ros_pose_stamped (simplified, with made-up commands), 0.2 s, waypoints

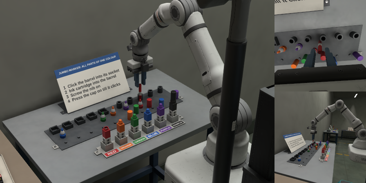R 640 -1 100, 0 0 -100, 8 -100 0, 26. Base. Camera -820 907 1036, 74 -45 -49, -52 -85 -1
pose: {position: {x: 0.6400, y: -0.0009, z: 0.1001}, orientation: {x: 0.999, y: 0.038, z: 0.001, w: 0.001}}
gripper: {position: 0.0256}
base: {forward: 0.0000, left: 0.0000, turn_left: 0.000}

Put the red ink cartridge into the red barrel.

pose: {position: {x: 0.6402, y: -0.0003, z: 0.0997}, orientation: {x: 0.999, y: 0.038, z: 0.001, w: 0.001}}
gripper: {position: 0.0109}
